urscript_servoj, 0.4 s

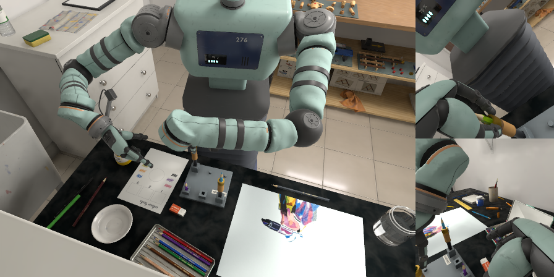R joints 17 62 -3 122 119 -68 43, 415 -194 923, -30 71 -64, 92 39 0, 61, tips 13 -11 103, 13 89 104, 5 36 62. L joints 83 12 -62 82 151 -125 -46, 348 -80 874, 0 0 -100, 100 3 0, 12, tips 14 -26 105, 20 -51 106, 5 -51 105. Torso joints 190. Base. Camera 815 15 1457, -65 -8 -75, -12 99 0
servoj([0.2933, 1.0745, -0.0478, 2.1267, 2.0732, -1.1789, 0.7563]) # right
rq_move(62) # right
set_thumb([0.013, -0.011, 0.103]) # right
set_index([0.013, 0.089, 0.104]) # right
set_middle([0.005, 0.036, 0.062]) # right
servoj([1.4544, 0.2076, -1.0848, 1.4286, 2.6316, -2.1819, -0.8080]) # left
rq_move(216) # left
set_thumb([0.014, -0.026, 0.105]) # left
set_index([0.020, -0.051, 0.106]) # left
set_middle([0.005, -0.051, 0.105]) # left
set_torso([0.190])
set_base([0.000, 0.000, 0.0000])

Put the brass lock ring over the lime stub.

servoj([0.2945, 1.0741, -0.0495, 2.1275, 2.0711, -1.1782, 0.7578]) # right
set_middle([0.005, 0.037, 0.061]) # right
servoj([1.3634, 0.2724, -1.0152, 1.5514, 2.4477, -1.9980, -0.6278]) # left
rq_move(191) # left
set_thumb([0.014, -0.021, 0.105]) # left
set_index([0.020, -0.057, 0.106]) # left
set_middle([0.005, -0.057, 0.105]) # left
set_base([0.000, 0.000, -0.0001])
